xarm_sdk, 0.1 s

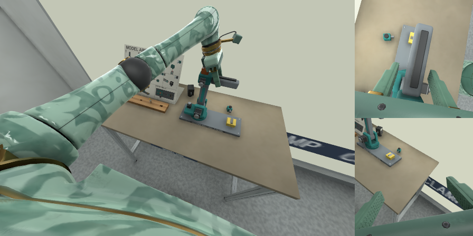R 290 -471 353, 77 40 -50, 61 -69 38, 110. L 607 19 275, -1 -44 -90, -100 0 1, 52. Base. Head 21 52. Camera 124 27 581, 57 22 -79, 36 -93 0
right.set_servo_cartesian([289.8, -470.6, 352.8, 142.4, -51.0, 72.4])
right.set_gripper_position(850)
left.set_servo_cartesian([606.8, 18.8, 275.5, 179.5, -26.1, -89.7])
left.set_gripper_position(401)
base.move(0.0, 0.0, 0.0)
head.move(21.1, 52.1)

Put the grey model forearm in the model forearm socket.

right.set_servo_cartesian([290.0, -470.8, 352.6, 142.3, -51.0, 72.4])
left.set_servo_cartesian([606.9, 17.6, 275.6, 179.5, -25.9, -89.8])
left.set_gripper_position(404)
base.move(0.0, 0.1, 0.0)
